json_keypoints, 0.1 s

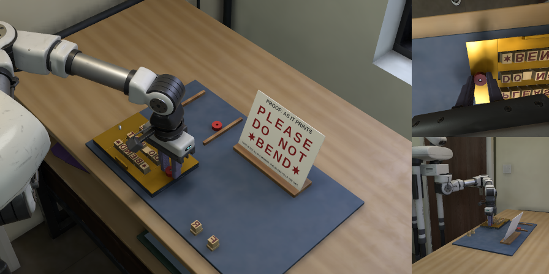R 606 -60 42, 0 -1 -100, 7 100 -1, 24. Base. Camera -46 -636 1036, 56 41 -72, 59 -81 0
{"arm": {"points": [605.9, -59.4, 162.2, 604.3, -82.2, 42.3, 607.3, -38.1, 42.1]}, "base": [0.0, 0.0, 0.000]}

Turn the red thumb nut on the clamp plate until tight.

{"arm": {"points": [606.1, -59.6, 162.3, 601.2, -69.3, 42.3, 610.1, -51.1, 42.2]}, "base": [0.1, 0.0, 0.000]}
